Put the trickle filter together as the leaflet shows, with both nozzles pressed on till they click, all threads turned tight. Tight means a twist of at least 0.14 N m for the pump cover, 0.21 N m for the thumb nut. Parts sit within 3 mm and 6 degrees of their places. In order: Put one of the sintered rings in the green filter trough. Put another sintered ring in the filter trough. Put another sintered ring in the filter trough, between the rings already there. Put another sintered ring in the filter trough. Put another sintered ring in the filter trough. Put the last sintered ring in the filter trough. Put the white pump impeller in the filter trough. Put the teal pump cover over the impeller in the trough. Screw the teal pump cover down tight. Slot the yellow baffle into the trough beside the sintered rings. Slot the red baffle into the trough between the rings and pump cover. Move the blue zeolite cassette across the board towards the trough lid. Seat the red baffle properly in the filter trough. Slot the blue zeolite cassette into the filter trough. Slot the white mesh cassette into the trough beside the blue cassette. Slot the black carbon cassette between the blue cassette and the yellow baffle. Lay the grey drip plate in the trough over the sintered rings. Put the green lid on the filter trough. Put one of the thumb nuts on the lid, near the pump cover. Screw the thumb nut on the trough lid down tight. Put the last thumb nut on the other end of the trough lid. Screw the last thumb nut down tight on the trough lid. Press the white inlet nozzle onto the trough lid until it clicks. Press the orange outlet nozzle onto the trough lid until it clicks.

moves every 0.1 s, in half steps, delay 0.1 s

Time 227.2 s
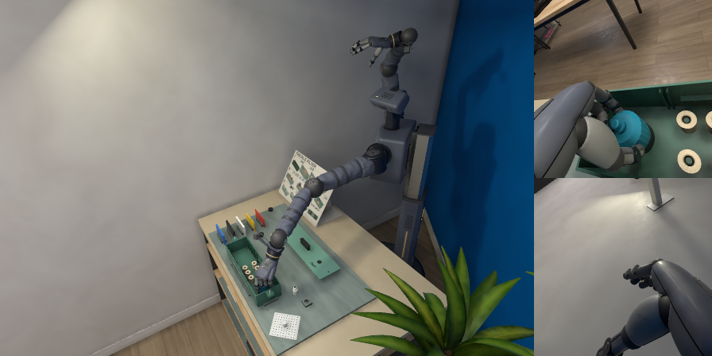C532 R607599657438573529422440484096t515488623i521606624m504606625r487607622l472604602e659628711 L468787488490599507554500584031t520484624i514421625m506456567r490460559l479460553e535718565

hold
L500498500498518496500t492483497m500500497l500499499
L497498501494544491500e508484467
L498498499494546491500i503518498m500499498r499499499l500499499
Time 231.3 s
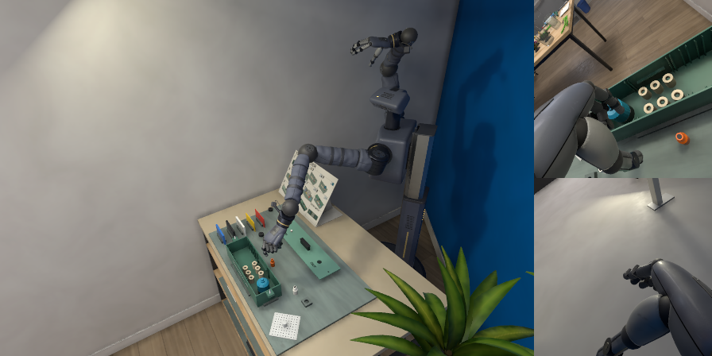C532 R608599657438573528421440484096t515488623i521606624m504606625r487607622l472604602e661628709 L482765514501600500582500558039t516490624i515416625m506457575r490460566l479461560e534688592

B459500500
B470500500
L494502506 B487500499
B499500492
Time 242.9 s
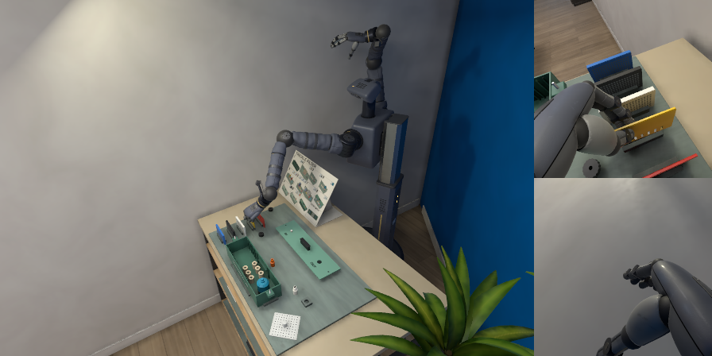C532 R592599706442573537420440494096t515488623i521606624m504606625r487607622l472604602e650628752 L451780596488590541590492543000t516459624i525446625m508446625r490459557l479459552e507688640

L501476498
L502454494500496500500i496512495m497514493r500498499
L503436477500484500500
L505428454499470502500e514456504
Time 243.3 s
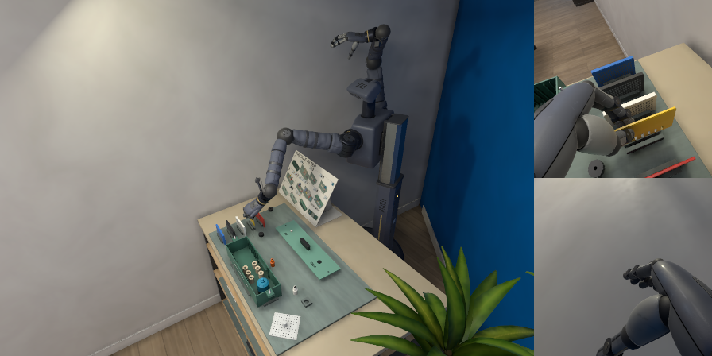C532 R591599706442573537420440494096t515488623i521606624m504606625r487607622l472604602e650628752 L451774595487590541589492545000t516459624i524446625m509446625r490457556l478458551e508685641

L506440431498456504500e512464497
L507458414500444504500e507480494
L507478409500438504500e502496496
L507490409498436506500e498504495
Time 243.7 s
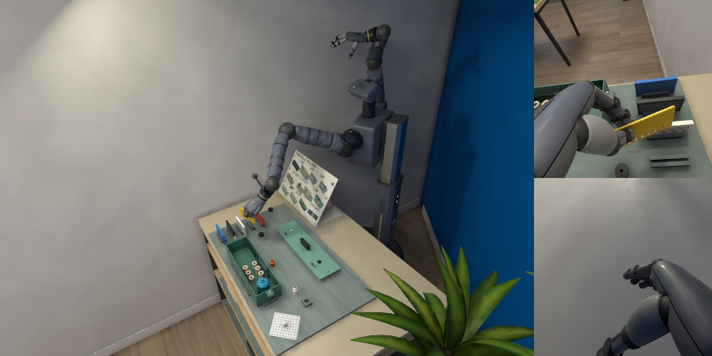C532 R592599706442573537420440494096t515488623i521606624m504606625r487607622l472604602e650628752 L452763579472590533568494573000t516459624i523446625m509447625r490457556l478458551e510678641

L505496413496434505500e498506490
L505498417498436504500e499502482
L506498426498444504500t503473487m496514492e500500474
L506498435498452504500
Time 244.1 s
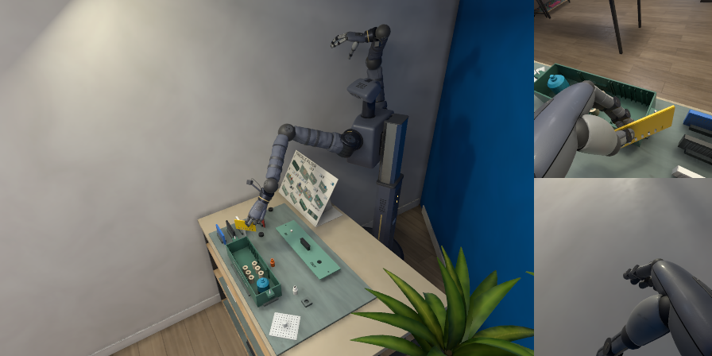C532 R592599706442573537420440494096t515488623i521606624m504606625r487607622l472604602e650628752 L453762560458589515528497596000t516459624i523446625m509447625r490457556l478458551e510679639

L503498443498456504500
L501498444498456504500e483556510
L501498442498456504500e471606531
L501502442498456504500e474630524
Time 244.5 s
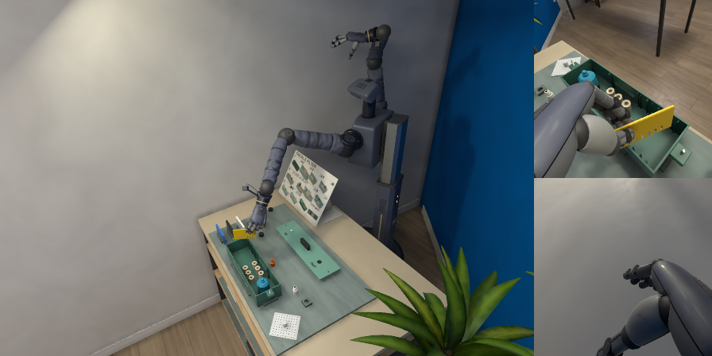C532 R592599706442573537420440494096t515488623i521606624m504606625r487607622l472604602e650628752 L453761545453588498492498600000t516459624i523446625m508447625r490457556l478458551e507690638

L501506433498450504500e486628492
L502512425498446504500e499610458
L505518439498458504500
L503522462498476504500
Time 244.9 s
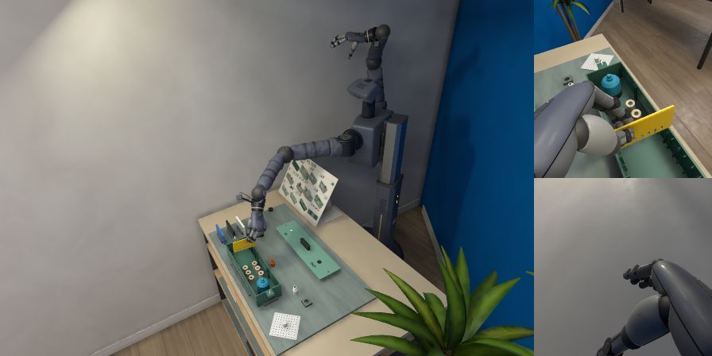C532 R591599706442573537420440494096t515488623i521606624m504606625r487607622l472604602e650628752 L453763531455587482461499592000t516459624i523446625m508447625r490457556l478458551e505709635

L502514486498490504500
L501504498499496502500
hold
hold
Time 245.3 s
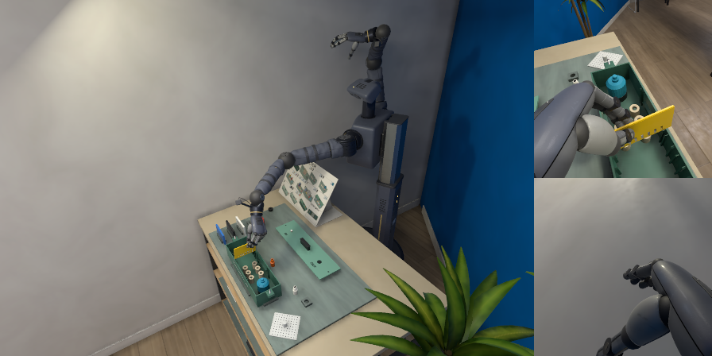C532 R592599706442573537420440494096t515488623i521606624m504606625r487607622l472604602e650628752 L454766528455587478455499589000t516459624i523446625m508447625r490457556l478458551e506716630

L501500503494506499500i498512495m496515491
L500500504488510497500
L499504506
L499508502
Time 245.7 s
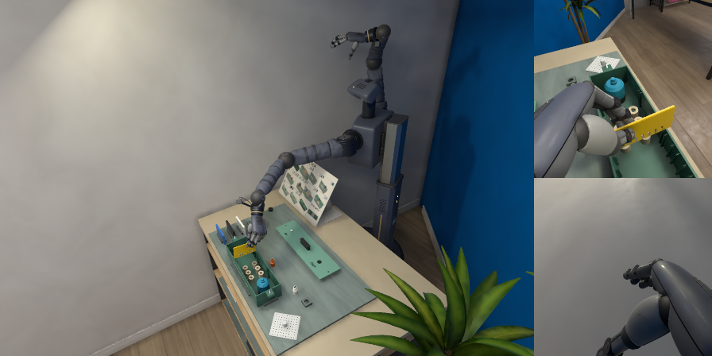C532 R592599706442573537420440494096t515488623i521606624m504606625r487607622l472604602e650628752 L454766529455586476459504591000t517459624i524446625m509447625r490457556l478458551e506716632

L500512500
L504514500
L507510503
L510506507i497511496m496516491
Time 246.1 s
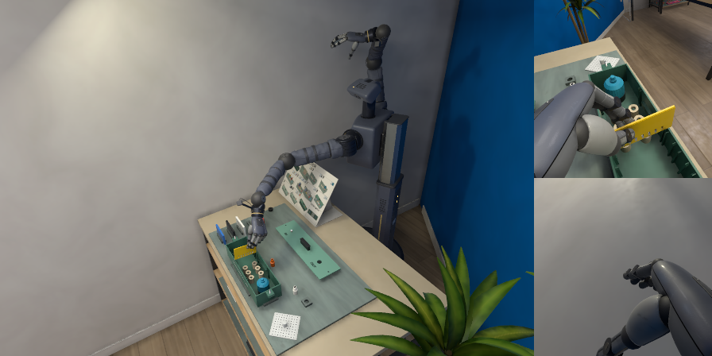C532 R592599706442573537420440494096t515488623i521606624m504606625r487607622l472604602e650628752 L454769529455586475459505591000t517459624i524446625m509447625r490457556l478458551e506718633

L508504506
L504504502501500498500m497515491
L500508500502500496500m500512493
L499512497502500494500
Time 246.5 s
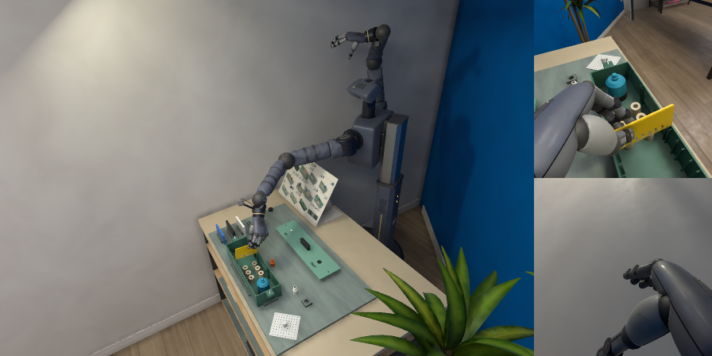C532 R592599706442573537420440494096t515488623i521606624m504606625r487607622l472604602e650628752 L455770529456586476459505591000t516459624i524445626m506447625r490457556l478458551e506719633

L496516498503500493500
L494516498504500491500m499514492
L496510498
hold
